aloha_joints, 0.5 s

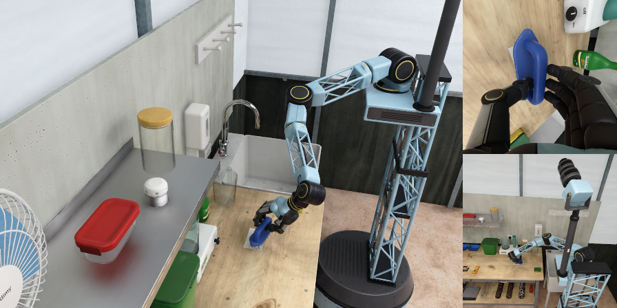R joints -31 101 69 77 -127 92 133, 517 651 98, 60 -16 -78, 75 -23 62, 19, tips 0 -22 175, 30 20 178, 0 20 178, -30 20 178. Torso joints 861. Camera 338 2002 1238, 20 -83 -51, -97 -25 2
[-0.534, 1.757, 1.210, 1.342, -2.211, 1.609, 2.317, 0.12, 0.000, -0.022, 0.175, 0.030, 0.020, 0.178, 0.000, 0.020, 0.178, -0.030, 0.020, 0.178, 0.861]

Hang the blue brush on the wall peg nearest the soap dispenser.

[-0.532, 1.720, 1.244, 1.395, -2.185, 1.664, 2.326, 0.02, 0.000, -0.007, 0.170, 0.030, 0.009, 0.174, 0.000, 0.011, 0.175, -0.030, 0.010, 0.174, 0.862]
